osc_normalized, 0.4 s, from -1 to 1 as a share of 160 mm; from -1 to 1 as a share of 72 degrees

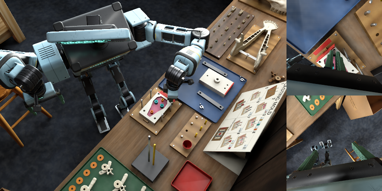R 380 -323 279, 0 0 -100, 0 -100 0, 110. L 490 226 83, -1 0 -100, 86 -52 0, 9. Base. Camera 1021 -187 1201, -47 22 -85, 45 89 -1

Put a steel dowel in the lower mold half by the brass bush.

[0.000, 0.000, 0.000, 0.000, 0.000, 0.000, -1.00, 0.000, 0.000, -0.060, 0.000, 0.000, 0.000, 1.00, 0.000, 0.000, 0.000]
